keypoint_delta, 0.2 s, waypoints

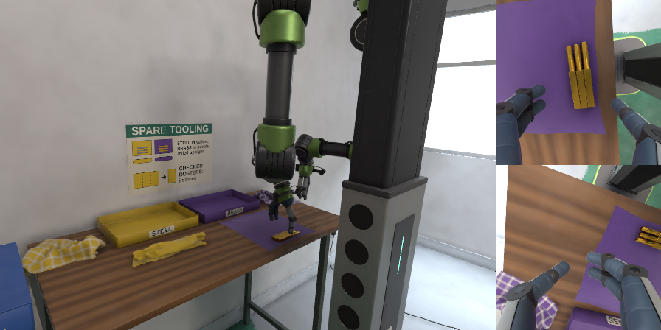R 262 385 1241, 0 100 0, -43 0 -90, 25, tips 0 -21 145, 12 20 146, -12 20 147. L 146 440 1044, 3 99 13, 48 10 -87, 92, tips 0 55 145, 12 -54 147, -12 -54 147. Base. Camera 1344, 1 21 98, 100 -4 0

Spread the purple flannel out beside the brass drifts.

R490502505496501497506501503t500500500i500500500m500500500 L485492497481505507517489521t500499500i500500500m500500500 B500500500
